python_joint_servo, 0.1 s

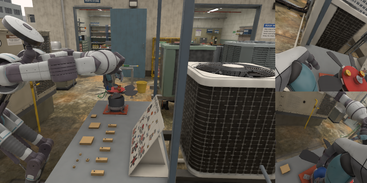R joints 133 33 -98 95 132 -69 -62, 672 15 245, 0 0 -100, -44 90 0, 23, tips 21 35 153, 33 78 154, 9 80 154. L joints 131 77 -105 98 132 -47 27, 721 350 230, -20 -80 -56, -96 4 29, 65, tips 22 0 153, 21 -116 154, 8 -55 93. Torso joints 376. Base. Camera 752 -1294 637, 10 94 -31, 99 -10 2
right.servo_j([2.320, 0.584, -1.702, 1.653, 2.297, -1.201, -1.091])
right.gripper.move(0.023)
right.move_thumb(0.021, 0.035, 0.153)
right.move_index(0.033, 0.078, 0.154)
right.move_middle(0.009, 0.080, 0.154)
left.servo_j([2.295, 1.337, -1.834, 1.710, 2.299, -0.819, 0.472])
left.gripper.move(0.065)
left.move_thumb(0.022, 0.000, 0.153)
left.move_index(0.021, -0.116, 0.154)
left.move_middle(0.008, -0.055, 0.093)
torso.move(0.376)
base.move(0.000, 0.000, 0.000)

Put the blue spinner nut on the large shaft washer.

right.servo_j([2.313, 0.430, -1.674, 1.495, 2.325, -1.262, -1.147])
right.gripper.move(0.009)
right.move_thumb(0.023, 0.053, 0.147)
right.move_index(0.032, 0.069, 0.152)
right.move_middle(0.009, 0.070, 0.150)
left.servo_j([2.270, 1.308, -1.868, 1.672, 2.402, -0.795, 0.459])
left.move_index(0.021, -0.115, 0.155)
left.move_middle(0.008, -0.054, 0.093)
torso.move(0.377)
